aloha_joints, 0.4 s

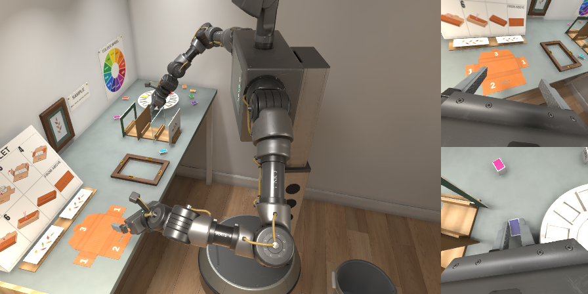R joints 61 69 -103 96 -13 -21 -85, 537 -486 23, 60 6 -80, 10 -99 0, 21. L joints 0 56 -3 113 -48 -6 -127, 498 342 141, 61 -58 -54, -70 -72 -2, 110. Torso joints 796. Base. Camera 288 1065 961, -8 -79 -61, -100 8 3
[-0.002, 0.975, -0.057, 1.977, -0.831, -0.098, -2.212, 1.00, 1.070, 1.213, -1.794, 1.673, -0.223, -0.363, -1.479, 0.19, 0.796, 0.000, 0.000, 0.000]

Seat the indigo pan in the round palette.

[-0.003, 0.975, -0.057, 1.977, -0.830, -0.097, -2.213, 1.00, 1.104, 1.245, -1.772, 1.737, -0.287, -0.414, -1.424, 0.14, 0.796, 0.000, 0.000, 0.000]
